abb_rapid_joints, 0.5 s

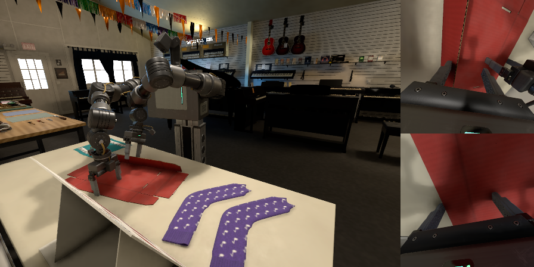R joints 91 -6 -117 51 -69 19 58, 610 -41 814, -2 0 -100, -100 -4 2, 110. L joints 106 -16 -115 107 -70 -13 125, 445 -47 871, 39 2 -92, 92 3 39, 70. Torso joints 690. Base. Camera 1098 591 1254, -88 -37 -30, -38 92 -2
T_ROB_R: MoveAbsJ [91.0,-6.4,-117.4,51.5,-69.2,18.7,58.3], vmax, fine, tool0;
T_ROB_R: g_MoveTo 110.0;
T_ROB_L: MoveAbsJ [105.9,-16.2,-115.4,107.4,-70.1,-12.6,124.6], vmax, fine, tool0;
T_ROB_L: g_MoveTo 69.9;
Set_torso [690.0];
Set_base [0.0,0.0,0.0];

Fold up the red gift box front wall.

T_ROB_R: MoveAbsJ [90.4,-7.1,-118.2,49.7,-69.3,20.2,57.3], vmax, fine, tool0;
T_ROB_L: MoveAbsJ [102.0,-13.7,-117.0,100.7,-67.2,-12.2,115.6], vmax, fine, tool0;
T_ROB_L: g_MoveTo 69.6;
Set_base [0.1,0.0,0.0];
